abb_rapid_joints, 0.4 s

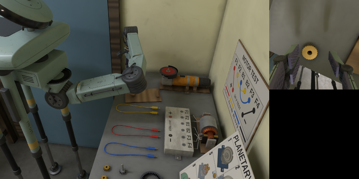R joints -8 105 -75 106 -72 100 -103, 431 412 922, 1 0 -100, 65 -76 0, 54. Torso joints 578. Base. Camera 814 -666 1633, -26 76 -60, 95 32 1
MoveAbsJ [-8.3,104.9,-75.4,105.8,-71.8,99.6,-102.8], vmax, fine, tool0;
g_MoveTo 54.2;
Set_torso [578.5];
Set_base [0.0,0.0,0.0];

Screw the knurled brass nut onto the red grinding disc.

MoveAbsJ [-8.9,104.0,-76.3,108.1,-72.2,98.2,-100.3], vmax, fine, tool0;
